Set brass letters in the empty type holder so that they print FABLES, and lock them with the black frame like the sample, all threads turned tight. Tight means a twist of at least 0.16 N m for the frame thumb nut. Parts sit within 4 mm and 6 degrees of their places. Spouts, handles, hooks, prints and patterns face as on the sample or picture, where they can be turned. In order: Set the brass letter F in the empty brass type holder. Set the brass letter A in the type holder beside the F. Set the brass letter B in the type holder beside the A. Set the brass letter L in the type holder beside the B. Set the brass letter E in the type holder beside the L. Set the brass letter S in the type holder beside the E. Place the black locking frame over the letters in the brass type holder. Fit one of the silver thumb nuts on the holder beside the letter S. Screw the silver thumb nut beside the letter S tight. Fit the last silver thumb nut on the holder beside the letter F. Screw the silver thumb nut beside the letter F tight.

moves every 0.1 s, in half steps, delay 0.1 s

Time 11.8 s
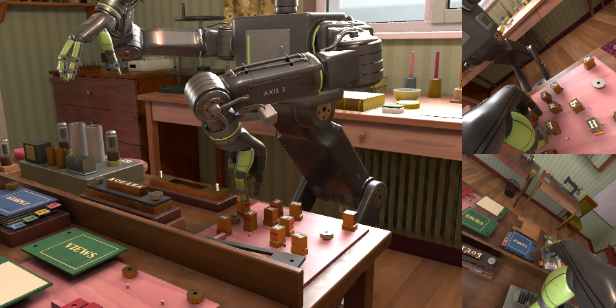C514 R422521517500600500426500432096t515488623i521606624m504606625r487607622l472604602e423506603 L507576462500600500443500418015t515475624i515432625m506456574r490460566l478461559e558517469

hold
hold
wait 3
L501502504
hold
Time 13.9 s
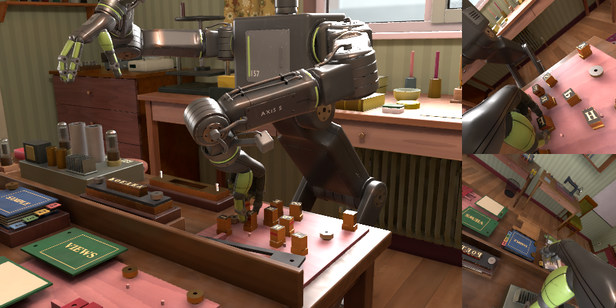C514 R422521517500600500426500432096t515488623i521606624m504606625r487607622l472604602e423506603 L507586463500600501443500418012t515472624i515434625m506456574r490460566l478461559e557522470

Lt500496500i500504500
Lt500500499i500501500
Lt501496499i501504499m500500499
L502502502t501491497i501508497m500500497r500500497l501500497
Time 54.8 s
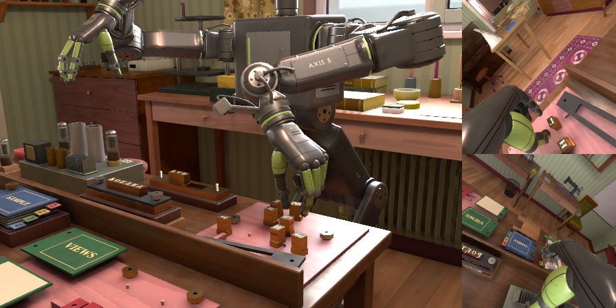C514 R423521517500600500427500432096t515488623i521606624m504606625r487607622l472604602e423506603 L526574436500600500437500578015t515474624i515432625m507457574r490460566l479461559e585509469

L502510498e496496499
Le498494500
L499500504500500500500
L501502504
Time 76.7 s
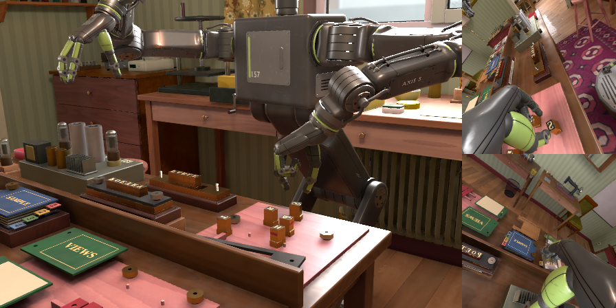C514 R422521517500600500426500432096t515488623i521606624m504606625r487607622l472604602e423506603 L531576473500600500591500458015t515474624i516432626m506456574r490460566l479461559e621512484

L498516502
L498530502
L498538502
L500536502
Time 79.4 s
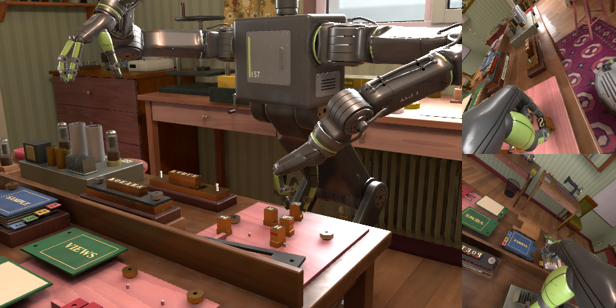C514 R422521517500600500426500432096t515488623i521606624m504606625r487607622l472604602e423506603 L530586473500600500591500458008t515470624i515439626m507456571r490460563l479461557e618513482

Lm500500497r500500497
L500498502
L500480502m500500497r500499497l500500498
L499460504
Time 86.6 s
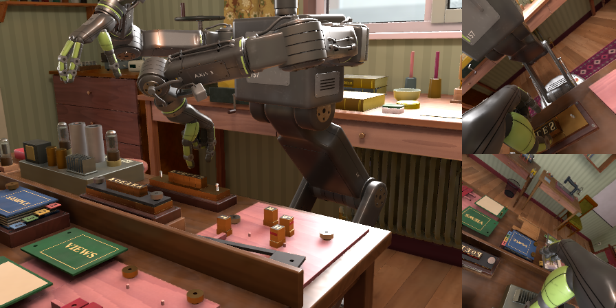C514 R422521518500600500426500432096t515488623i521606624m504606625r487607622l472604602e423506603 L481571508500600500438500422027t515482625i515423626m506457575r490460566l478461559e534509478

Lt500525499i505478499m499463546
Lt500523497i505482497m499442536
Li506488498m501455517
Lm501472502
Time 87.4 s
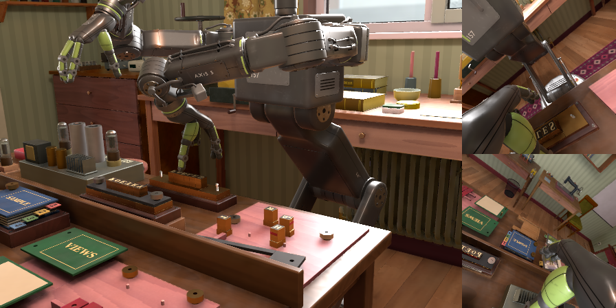C514 R422521518500600500426500432096t515488623i521606624m504606625r487607622l472604602e423506603 L481571508500600500438500422096t515512623i523394624m506394626r490460566l478461559e534509478

hold
L506500487500486500500t500482501i500512501m500512499
L511500472500468500500
L519502455500446500500t500485501i500513500m500511500e560494472
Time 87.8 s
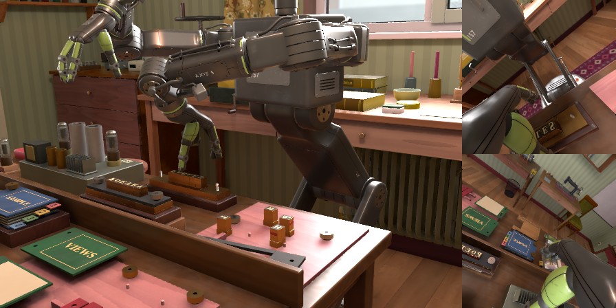C514 R422521518500600500426500432096t515488623i521606624m504606625r487607622l472604602e423506603 L481571507500600500441500419096t515508623i524398625m506397626r490460566l478461559e535509477

L525504440500430500500t500493500i500511500m500512500e579492468
L530502428500420500500t500492500i500512500m500512500e591494468
L530502426502416500500i500505500m500511500e598496474
L528502424502412502500t500495500i500505500m501505500
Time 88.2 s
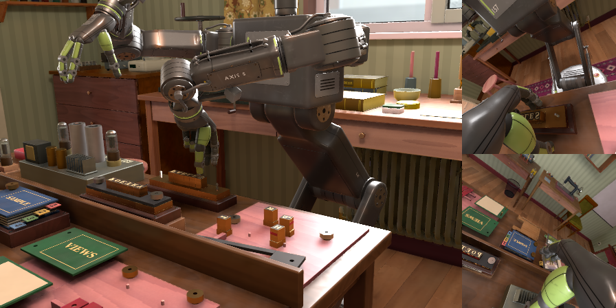C514 R422521517500600500427500432096t515488623i521606624m504606625r487607622l472604602e423506603 L486571493500600500493500400059t515490624i523416625m506416625r490460566l478461559e556508470

L528502426500412502500t500498500i500502500m500501500
L528502426500412500500t501494500i500505500m500502500r500499498l501500499
L528500426500412500500t500499500i500501500r500499500l501500500e587492500
L528502426500412500500t500495500i500503500m500504500r500500499l500500499e580488505
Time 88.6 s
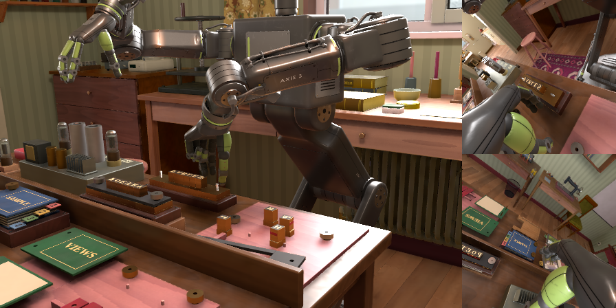C514 R422521517500600500427500432096t515488623i521606624m504606625r487607622l472604602e423506603 L492572476500600501556501417049t515484624i523420625m506420625r490460565l479461559e577508468

L528502426500412502500t500502500i500499500m501500500r500500501l500500501e577484510
L530504426500412502500m500499500
L528500428500414502500i500499500
L526500427500414502500
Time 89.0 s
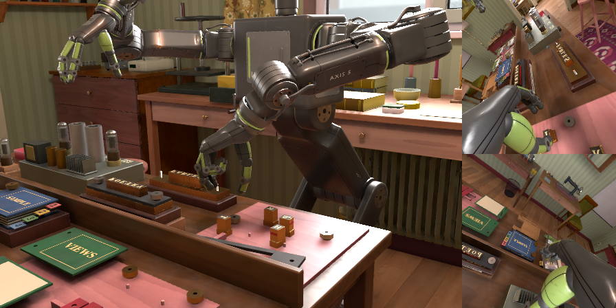C514 R422521517500600500426500432096t515488623i521606624m504606625r487607622l472604602e423506603 L497572461499600500592501461049t515485624i523420625m507421625r490460566l479461559e589506469

L526502427500412500500e532474512
L525502431500414500500e517478507
L525500433500418500500e515498505
L527504434500418500500e510510502
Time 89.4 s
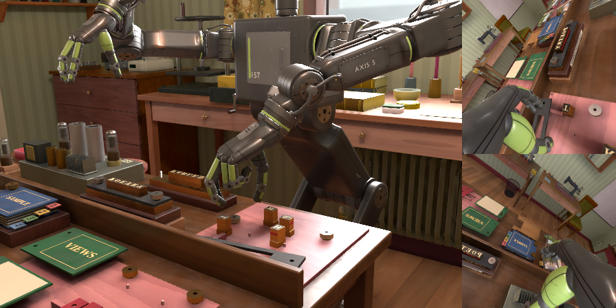C514 R422520517500600500427500432096t515488623i521606624m504606625r487607622l472604602e423506603 L503572444498600499595502530051t515486624i523420625m506420625r490460566l479461560e598503472

L527508432500416500500
L521512441498424500500
L514520456498436500500
L509526475498452500500
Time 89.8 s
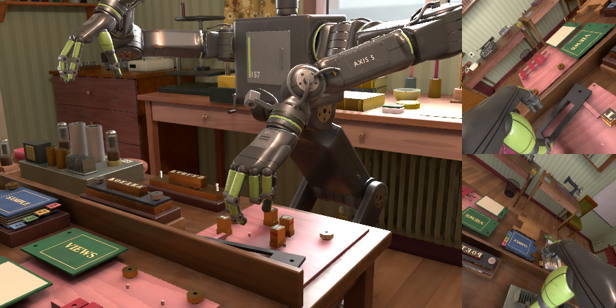C514 R423521517500600500426500432096t515488623i521606624m504606625r487607622l472604602e423506603 L508574430498600498564502576051t515486624i523420625m506420625r490460566l479461560e595505471

L503526492498466500500
L502516500498482500500
hold
hold
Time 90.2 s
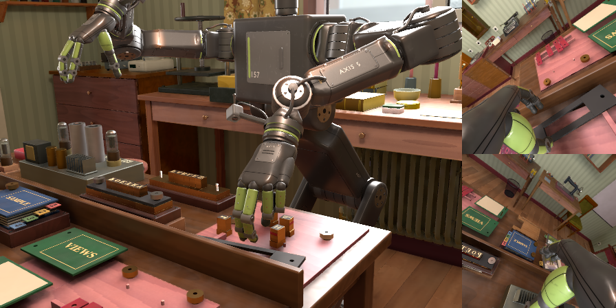C514 R422521517500600500426500432096t515488623i521606624m504606625r487607622l472604602e423506603 L509578428499600497547503588051t515486624i523420625m506420625r490460566l479461560e592506470

hold
L499502504
hold
L499514504
L499528504502500500500
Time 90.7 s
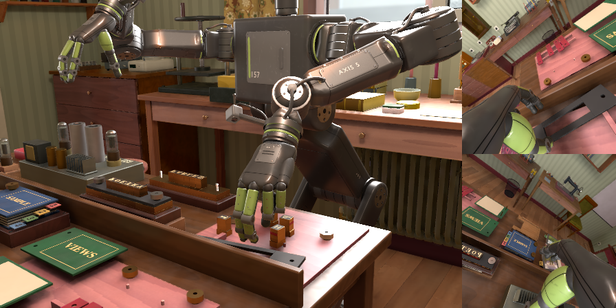C514 R422521517500600500426500432096t515488623i521606624m504606625r487607622l472604602e423506603 L509578428499600497547503588051t515486624i523420625m506420625r490460566l479461560e592506470

L502540502
L500544502
L499538504500500498500
L499526504
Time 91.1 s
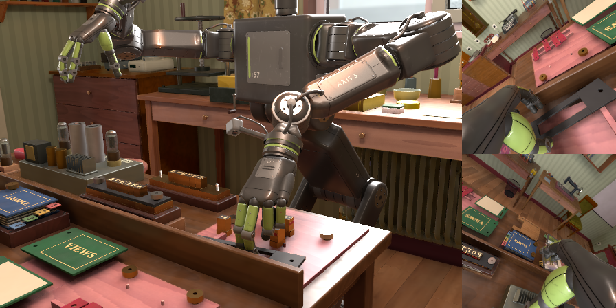C514 R422521517500600500426500432096t515488623i521606624m504606625r487607622l472604602e423506603 L509587428499600498547502588051t515486624i523420625m506420625r490460566l479461560e590509469

L499514504
L502506502
hold
hold
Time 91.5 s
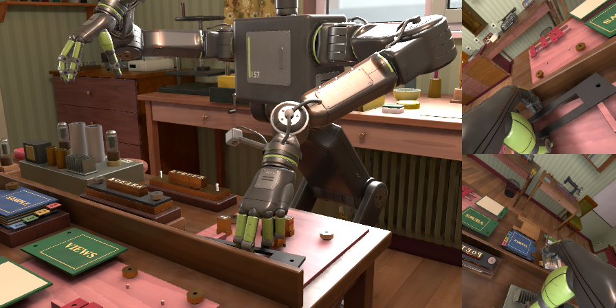C514 R423521517500600500426500432096t515488623i521606624m504606625r487607622l472604602e423506603 L509589428499600498547502588051t515486624i523420625m506421625r490460566l479461560e589510469

Lt500496500i500503500m500503500
Lt500495500i500505500m500505500
Lt500495500i500505500m500505500
L500502502t500500501i500505500m500502500
Lt500498500i500501500
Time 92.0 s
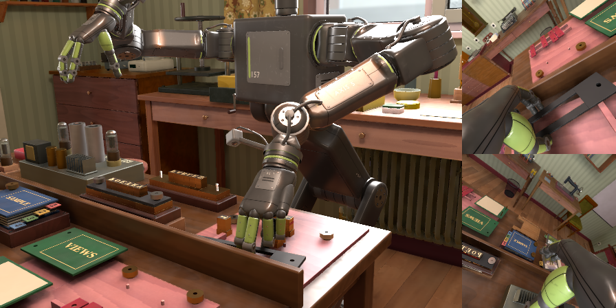C514 R422521517500600500426500432096t515488623i521606624m504606625r487607622l472604602e423506603 L509589428499600498547502588044t515483624i523424625m506424625r490460566l479461560e589510469

Lt501490499i500503500m500504499r500500498l500500498
Lt501482497i500505499m500507498r500500497l501500497
Lt501482497i499507499m500508498r500500497
Lt501482496i499510498m500510497r500500497l501499497
Lr500500497
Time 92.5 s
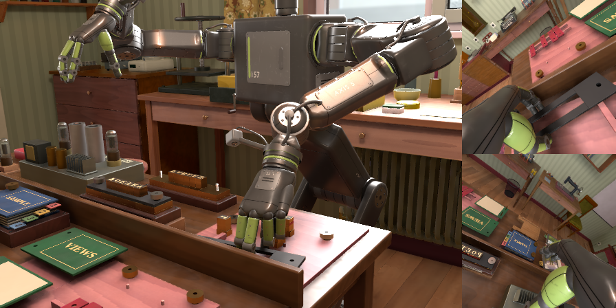C514 R422521517500600500426500432096t515488623i521606624m504606625r487607622l472604602e423506603 L509589428499600498547502588042t515481624i523425625m506425625r490460563l479461556e589510469

Lr500500497l500500498
Lm500509498r500500497l500500498
hold
Li499509499r500499497l500499498
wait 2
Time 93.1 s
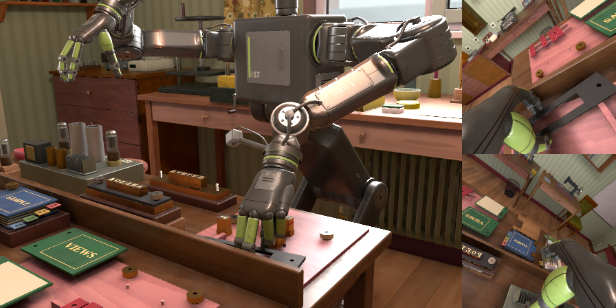C514 R422521517500600500426500432096t515488623i521606624m504606625r487607622l472604602e423506603 L509589428499600498547502588041t515482624i524425625m507425625r490459558l479460553e589510469

L497500504r499499499l500499499
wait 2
Lr500499499l500499499
hold
L500494502e496492499
L500480502e500486500
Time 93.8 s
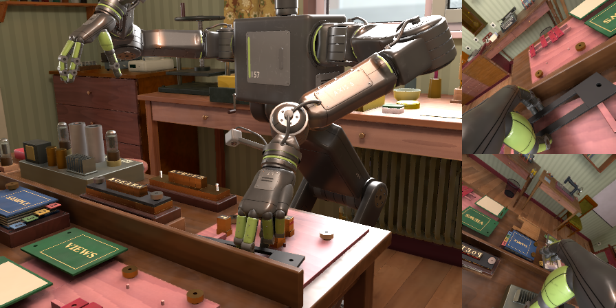C514 R422521517500600500426500432096t515488623i521606624m504606625r487607622l472604602e423506603 L508589428499600498547502588041t515482624i524425626m507425625r490458556l478458551e589510469

L501464504e511478504
L503450507
L505444515
L513448531
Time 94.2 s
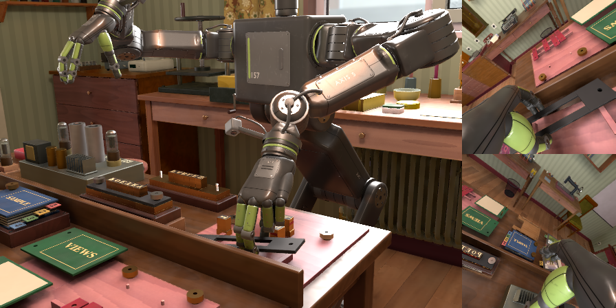C514 R422521517500600500426500432096t515488623i521606624m504606625r487607622l472604602e423507603 L509583428500600498547502588041t515482624i524425626m507425625r490458556l478458551e591507470

L523466551
L532480571
L536490582
L530498579
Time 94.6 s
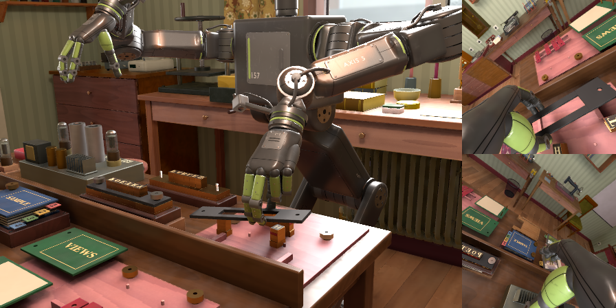C514 R422521517500600500427500432096t515488623i521606624m504606625r487607622l472604602e423506603 L514574440499600498547502588041t515482624i524425626m507425625r490458556l478458551e602506473

L514500576502502500500e523498508
L490502577502504500500e494492497
L465502579500506500500e466486486
L449502580500506500500e437486480
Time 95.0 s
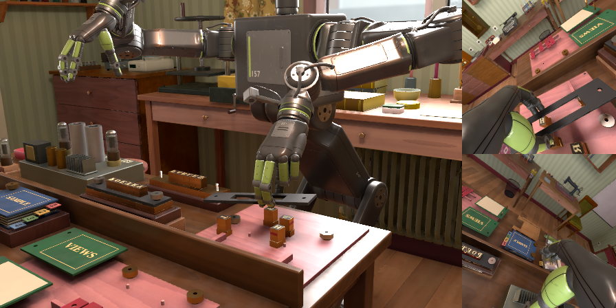C514 R423520517500600500426500432096t515488623i521606624m504606625r487607622l472604602e423506603 L516574456499600498549502587041t515482624i524425626m507425625r490458556l478458551e602506473

L439500578500508500500
L437500576500508498500
L435498575500508500500
L433500575500508500500
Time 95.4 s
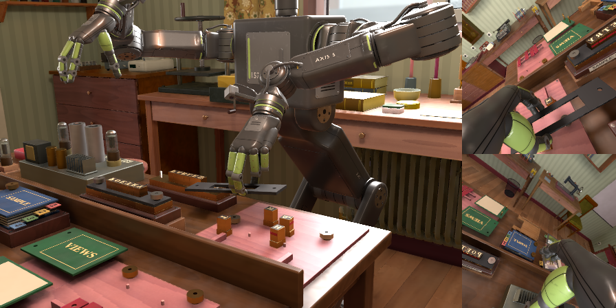C514 R422521517500600500426500432096t515488623i521606624m504606625r487607622l472604602e424506603 L503574473499600498554502584041t515482624i524425626m507425625r490458556l478458551e584504469

L433500575502508500500e403486494
L435500575502508500500e402486502
L439500578500508502500e403492508
L446504582500506500500t502482497m499509498r500499500e402498514
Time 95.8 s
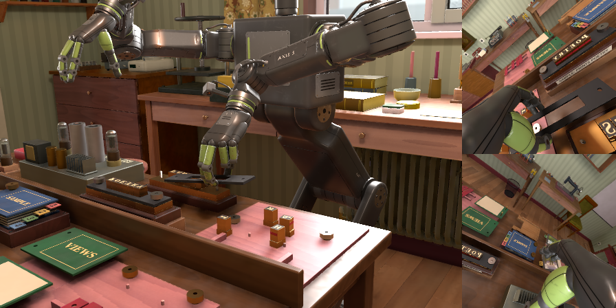C514 R422521517500600500426500432096t515488623i521606624m504606625r487607622l472604602e423506603 L489574489499600499559502581041t515482624i524425626m507425625r490458556l478458551e562502469

L456506581500506500500e409500520
L466506575e423502520
L476506563500504500500e439504519
L484502544e456500518
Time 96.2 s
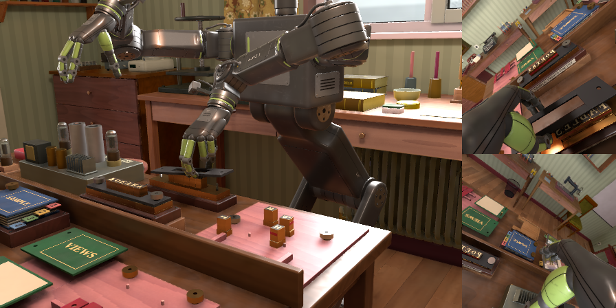C514 R422521518500600500426500432096t515488623i521606624m504606625r487607622l472604602e423506603 L480575505499600499561502579041t516482624i523425626m506425625r490457556l478458551e545503473

L493504529
L497502514
hold
hold
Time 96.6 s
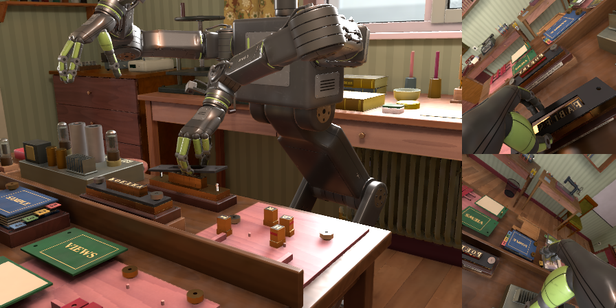C514 R422521518500600500426500432096t515488623i521606624m504606625r487607622l472604602e423506603 L478575510499600498562502578041t516482624i523425626m506426625r490457556l478458551e541503475

hold
hold
L502502500
L502502498
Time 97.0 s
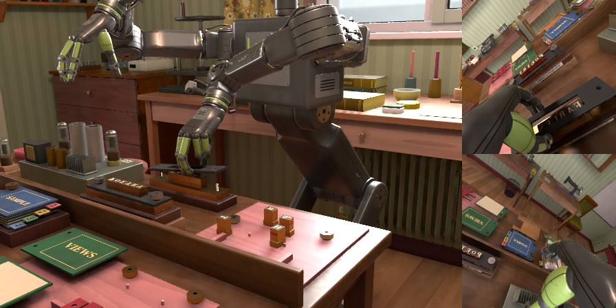C514 R422521518500600500426500432096t515488623i521606624m504606625r487607622l472604602e423506603 L478575510499600499562502578041t516482624i523425626m506426625r490457556l478458551e541503475

hold
hold
hold
L504508499504502509500t500482496m500508498
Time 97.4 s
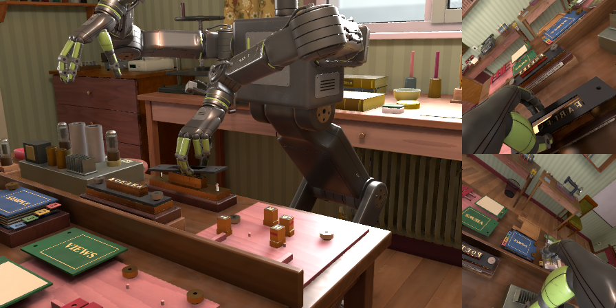C514 R422521518500600500426500432096t515488623i521606624m504606625r487607622l472604602e423506603 L478575510499600499562502578041t516482624i523425626m506426625r490457556l478458551e542503475

L507516497509504518500
L509522498509504516500
L506520499506502509500
L502520500503502505500
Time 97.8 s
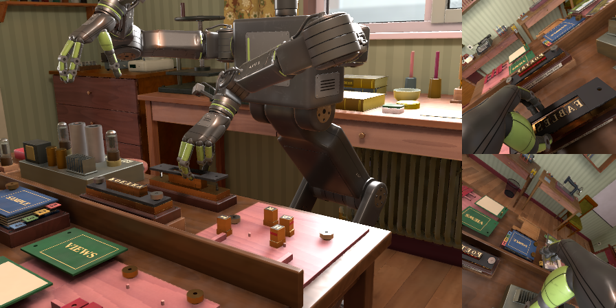C514 R422521517500600500426500432096t515488623i521606624m504606625r487607622l472604602e423506603 L479579510490599505564503577041t515482624i523425626m506425625r490457556l478458551e548508472

L500520502
L502520502
L502518502
L502518500
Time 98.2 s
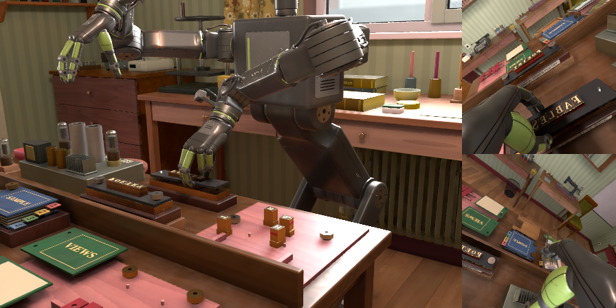C514 R422521518500600500426500432096t515488623i521606624m504606625r487607622l472604602e423506603 L479583510489599505564503577041t515482624i523425626m506425625r490457556l478458551e548511472

L500516500
L500510502e496496501
hold
L502504500
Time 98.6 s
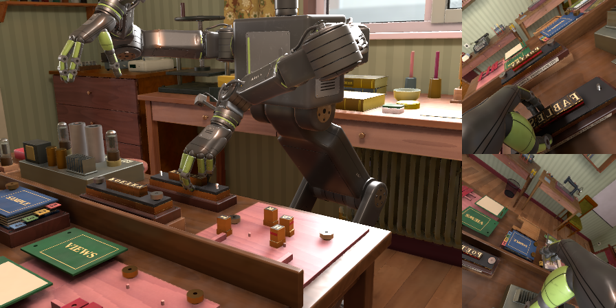C514 R423520518500600500427500432096t515488623i521606624m504606625r487607622l472604602e423506603 L479585510489599505564503577041t515482624i523425626m506426625r490457556l478458551e548512472

hold
L502504500t501486498i500507499m500506499
Lt500495500i500502500m500502500
Lt500501500i500499500m500499500
Lt500503500i500497500m500497500
Lt500504500i500496500m500496500
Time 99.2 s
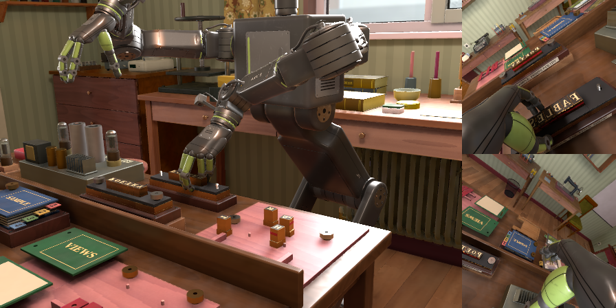C514 R422521518500600500426500432096t515488623i521606624m504606625r487607622l472604602e423506603 L479585510489599505564503577046t515484624i524424626m506424625r490457556l478458551e548512472

hold
hold
Lt500500499i500499500r500502503l501502502
Lt500499500r500503504l500501502
Lr500502507l500501504
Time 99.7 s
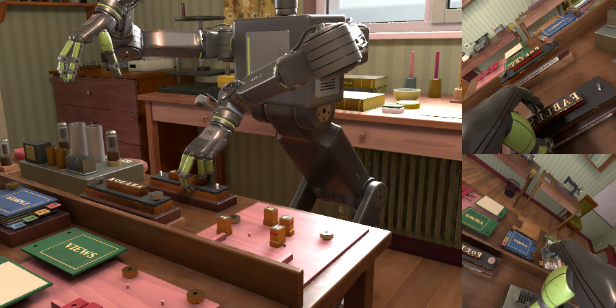C514 R422521518500600500426500432096t515488623i521606624m504606625r487607622l472604602e423506603 L479585510489599505564503577051t515486624i524421626m506421625r490458558l478459552e548512472

Ll500501503
L500498500r500500504l501503504
L502496500r500500502l501502503
L502484500r500500502l501500504
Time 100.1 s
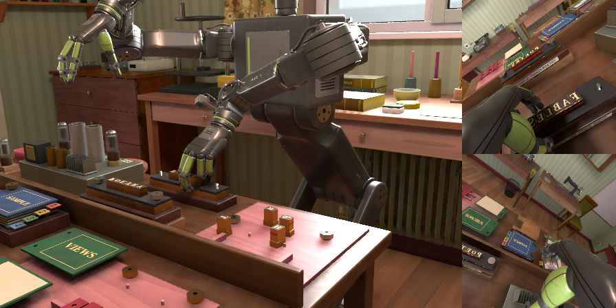C514 R422521518500600500426500432096t515488623i521606624m504606625r487607622l472604602e423506603 L478585510489599505564503577050t515486624i524420626m506421625r490460564l479461556e548511472

L502472500500498500500
L508462491500494500500r500500501
L517460477500486498500
L529466454499470496500e528468493
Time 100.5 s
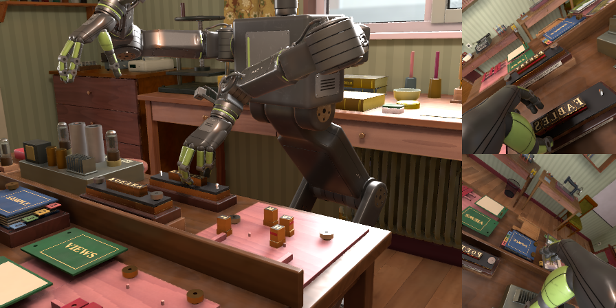C514 R422521518500600500426500432096t515488623i521606624m504606625r487607622l472604602e423506603 L479578508489599505562503579050t515486624i524420626m506421625r490460566l479461560e551507471

L536474438499454496500e525472495
L542486426499442494500e523484496
L545494423499434492500e517494497
L547498421499430492500e513498498
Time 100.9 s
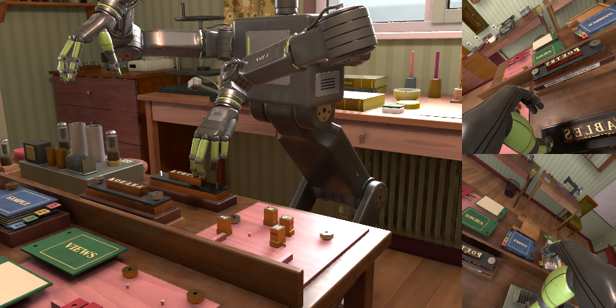C514 R422521518500600500426500432096t515488623i521606624m504606625r487607622l472604602e423506603 L487573494492600501530502595050t515486624i524420626m506421625r490460566l479461560e556504470

L545496423499432492500
L542502428501440492500
L536510438503450494500
L527520452503462496500
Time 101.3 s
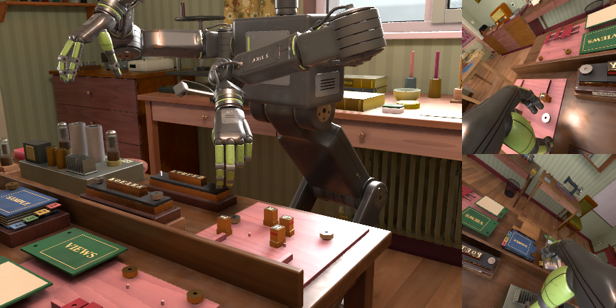C514 R422521517500600500426500432096t515488623i521606624m504606625r487607622l472604602e423506603 L495573479497600499488501599050t515486624i524420626m506421625r490460566l479461560e559505469

L518528469501474496500
L509532485498484498500
L503530496498490500500
L500518502500496500500
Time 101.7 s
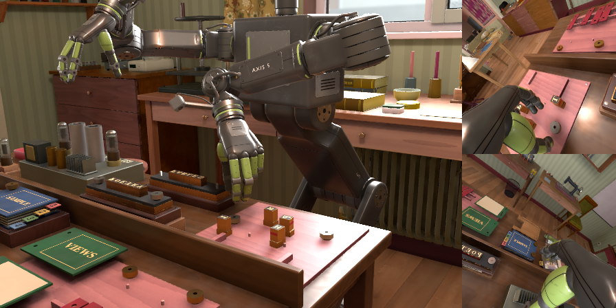C514 R422521517500600500426500432096t515488623i521606624m504606625r487607622l472604602e423506603 L500579471500600500465500594050t515486624i524420626m506421625r490460566l479461560e559509469

hold
L502500502500500500500
hold
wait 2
L500516502t500495500i500506500m500505500e494498501
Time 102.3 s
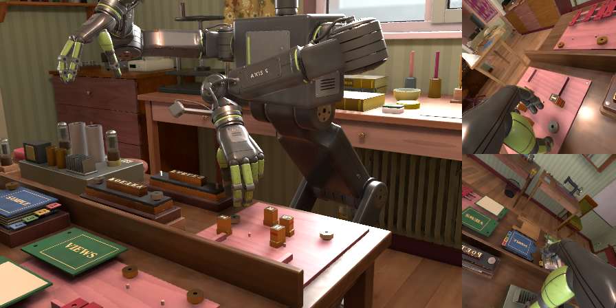C514 R422521517500600500426500432096t515488623i521606624m504606625r487607622l472604602e423506603 L500580471500600500464500593050t515486624i524420626m506421625r490460566l479461560e559510469

L500532502
L499538504t500495500i500506499m500505500
L499536504t500496500i500506499m500505500
L500530502t500496500m500505500
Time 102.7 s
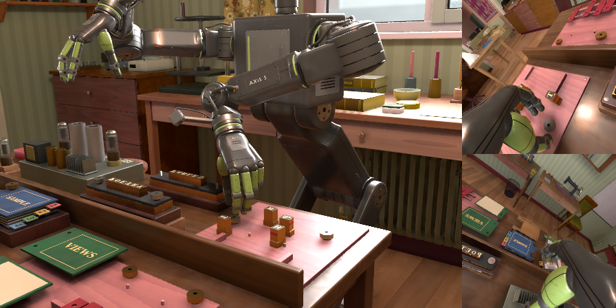C514 R422521517500600500426500432096t515488623i521606624m504606625r487607622l472604602e423506603 L499586471500600500464500593039t515481624i524427625m506426625r490460566l479461560e557513469

L502528502t500496500
L502516500
Lt500492499i500504500m500504499r500500498l500500498
Lt500497499i500501500m500502499r499500500l500501500
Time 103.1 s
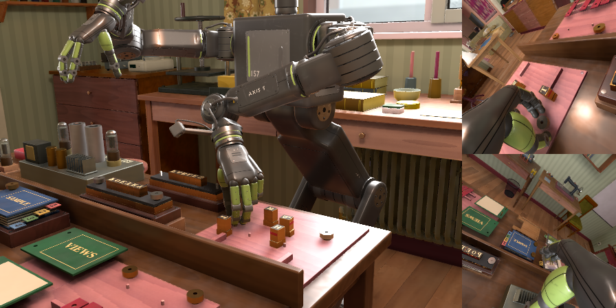C514 R422521517500600500426500432096t515488623i521606624m504606625r487607622l472604602e423506603 L499590471500600500464500593031t515476624i524431625m506431625r490460566l479461560e557515469

Lt500501500i500499500m500499500r500500501
Lr500500501l500500501
Lt500497501i500504501m500504501
Li500504500m500504500
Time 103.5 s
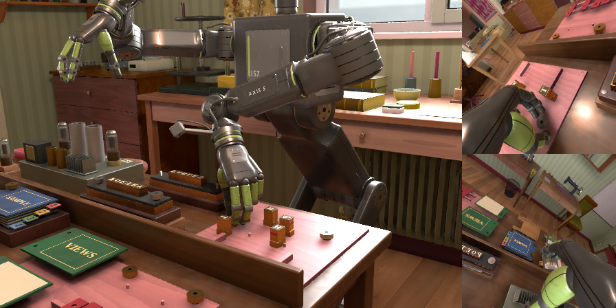C514 R422521517500600500426500432096t515488623i521606624m504606625r487607622l472604602e423506603 L499590471500600500464500593029t515475624i524431625m506431625r490460566l479461560e557515469

Lt500495500i500505500m500505500
Lt500494500i500506500m500505500
Lt500499500m500505500
Lt500497499i500501499m500501499
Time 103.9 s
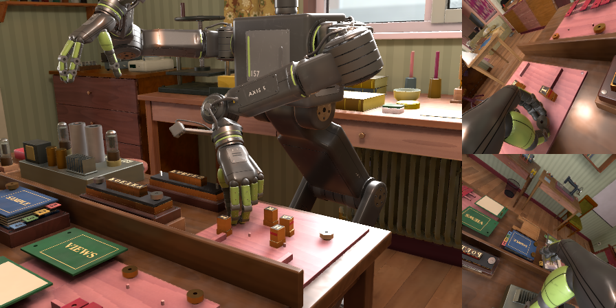C514 R422521517500600500426500432096t515488623i521606624m504606625r487607622l472604602e423506603 L499590471500600500464500593019t515471625i524437626m506437626r490460566l479461560e557515469

Lt501492497i499502498m500501498r500500499l500500499
Lt501487496i499503498m500503498r500500497l501500497
Lt501487496i499505498m500505498
Lt501489497i499506498r500500497l501500497
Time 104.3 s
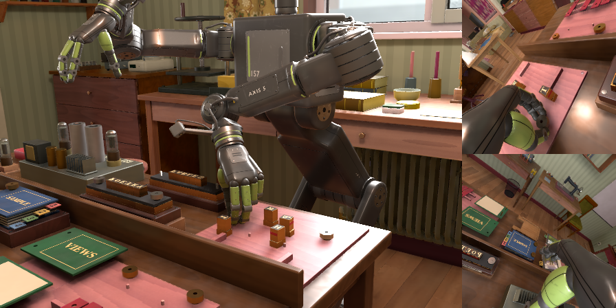C514 R422521517500600500426500432096t515488623i521606624m504606625r487607622l472604602e423506603 L499590471500600500464500593018t515469624i524436625m506437625r490460564l479461557e557515469

Lr500500497l501500497
hold
Li499506499r500500497l500500498
L500490502
